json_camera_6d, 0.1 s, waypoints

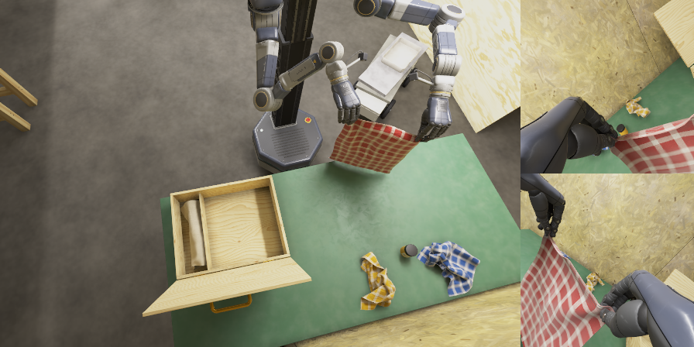R 324 -197 1008, 20 64 74, 28 69 -67, 0, tips 15 48 122, 21 57 126, 3 54 124, -12 47 120, -28 52 109. L 556 -128 979, -12 67 73, 5 -73 68, 0, tips 14 -47 124, 23 -53 127, 4 -51 126, -12 -43 120, -28 -49 109. Base. Camera 2060, 0 -39 -92
{"right": {"position": [0.324, -0.197, 1.008], "rotation": [0.939, -0.342, 0.038, 0.279, 0.689, -0.669], "gripper": 0.000, "thumb": [0.015, 0.048, 0.122], "index": [0.021, 0.057, 0.126], "middle": [0.003, 0.054, 0.124], "ring": [-0.012, 0.047, 0.120], "little": [-0.028, 0.052, 0.109]}, "left": {"position": [0.556, -0.128, 0.979], "rotation": [-0.992, -0.116, -0.058, 0.046, -0.730, 0.681], "gripper": 0.000, "thumb": [0.014, -0.047, 0.124], "index": [0.023, -0.053, 0.127], "middle": [0.004, -0.051, 0.126], "ring": [-0.012, -0.043, 0.120], "little": [-0.028, -0.049, 0.109]}, "base": [0.000, 0.000, 0.000]}

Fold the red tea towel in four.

{"right": {"position": [0.323, -0.197, 1.008], "rotation": [0.936, -0.350, 0.045, 0.286, 0.679, -0.676], "gripper": 0.000, "thumb": [0.019, 0.073, 0.107], "index": [0.020, 0.038, 0.117], "middle": [0.004, 0.047, 0.120], "ring": [-0.012, 0.047, 0.120], "little": [-0.028, 0.052, 0.109]}, "left": {"position": [0.556, -0.128, 0.979], "rotation": [-0.991, -0.118, -0.057, 0.047, -0.728, 0.684], "gripper": 0.000, "thumb": [0.019, -0.082, 0.106], "index": [0.018, -0.028, 0.115], "middle": [0.005, -0.040, 0.120], "ring": [-0.012, -0.043, 0.120], "little": [-0.028, -0.050, 0.109]}, "base": [0.000, 0.000, 0.000]}
